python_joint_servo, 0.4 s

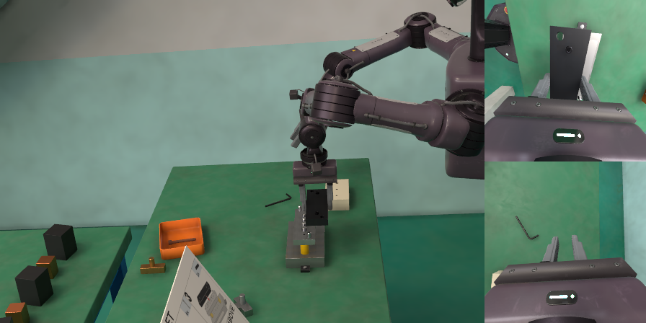R joints 102 52 -110 100 -54 -22 -72, 628 -250 157, 58 -3 -81, 34 -90 28, 26. L joints 113 30 -118 108 -69 14 91, 455 117 137, 0 0 -100, 97 26 0, 56. Torso joints 767. Base. Camera -62 1782 1053, 36 -84 -41, -93 -35 -9
right.servo_j([1.785, 0.905, -1.926, 1.743, -0.947, -0.377, -1.254])
right.gripper.move(0.026)
left.servo_j([1.976, 0.521, -2.058, 1.877, -1.201, 0.248, 1.581])
left.gripper.move(0.056)
torso.move(0.767)
base.move(0.000, 0.000, 0.000)

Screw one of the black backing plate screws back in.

right.servo_j([1.788, 0.909, -1.925, 1.750, -0.950, -0.379, -1.252])
left.servo_j([1.948, 0.454, -2.080, 1.721, -1.184, 0.277, 1.501])
left.gripper.move(0.046)
